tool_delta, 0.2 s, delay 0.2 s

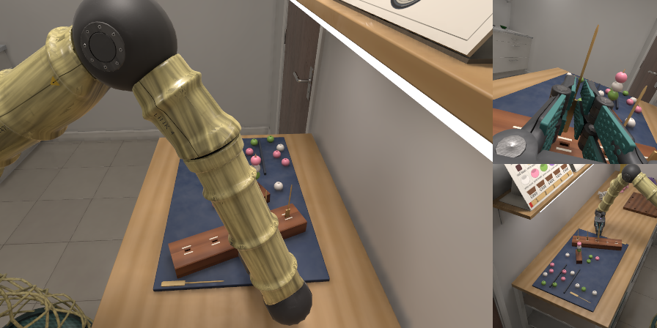R -18 514 491, -40 2 91, 92 0 40, 10. Base. Camera 647, 0 59 80, 100 0 0

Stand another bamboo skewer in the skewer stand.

R484506498499502500490 B500500500
